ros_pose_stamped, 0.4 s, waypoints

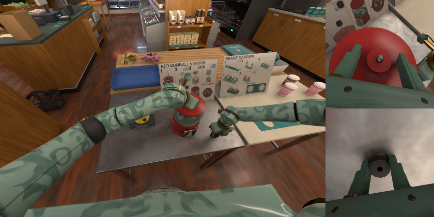R 401 -351 13, 0 0 -100, 4 -100 0, 30. L 500 -183 242, 51 -57 -64, -74 -67 0, 60. Base. Camera 128 -6 634, 64 -5 -77, -8 -100 0
right_pose: {position: {x: 0.4010, y: -0.3511, z: 0.0135}, orientation: {x: 1.000, y: 0.018, z: -0.002, w: 0.000}}
right_gripper: {position: 0.0305}
left_pose: {position: {x: 0.5001, y: -0.1825, z: 0.2417}, orientation: {x: 0.828, y: -0.366, z: 0.387, w: 0.174}}
left_gripper: {position: 0.0599}
base: {forward: 0.0000, left: 0.0000, turn_left: 0.000}

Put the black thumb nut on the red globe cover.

right_pose: {position: {x: 0.4027, y: -0.3498, z: 0.0685}, orientation: {x: 1.000, y: 0.022, z: -0.001, w: 0.000}}
right_gripper: {position: 0.0004}
left_pose: {position: {x: 0.4828, y: -0.1598, z: 0.2773}, orientation: {x: 0.829, y: -0.366, z: 0.387, w: 0.174}}
base: {forward: 0.0001, left: -0.0001, turn_left: 0.000}
